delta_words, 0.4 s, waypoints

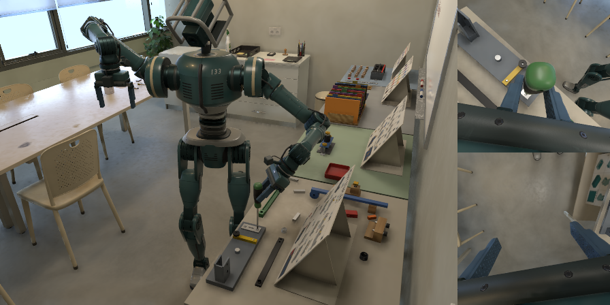R -422 440 1252, 0 100 0, 98 0 -18, 110. L 85 743 1086, -66 75 -6, -10 0 100, 33. Base. Camera 925, -2 46 89, 100 3 0

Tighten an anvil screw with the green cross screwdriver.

R right 0 L down 2 near 1 cw 6 close 8 B500500500
